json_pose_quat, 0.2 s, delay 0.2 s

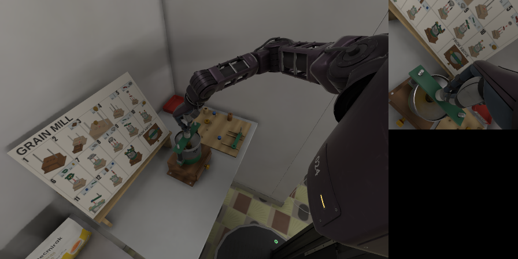R 442 -247 239, -19 1 -98, 98 -7 -19, 0, tips 13 32 105, 21 44 106, 5 42 106, -9 34 56, -18 33 50. Base. Camera 262 182 742, 22 -63 -74, -96 -29 -4
{"arm": {"position": [0.442, -0.247, 0.239], "rotation": [0.069, -0.729, -0.678, 0.065], "gripper": 0.000, "thumb": [0.013, 0.032, 0.105], "index": [0.021, 0.044, 0.106], "middle": [0.005, 0.042, 0.106], "ring": [-0.009, 0.034, 0.056], "little": [-0.018, 0.033, 0.050]}, "base": [0.000, 0.000, 0.000]}

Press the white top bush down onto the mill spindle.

{"arm": {"position": [0.442, -0.246, 0.224], "thumb": [0.014, 0.038, 0.103], "index": [0.019, 0.038, 0.105], "middle": [0.005, 0.038, 0.104], "ring": [-0.009, 0.034, 0.054], "little": [-0.018, 0.033, 0.048]}}
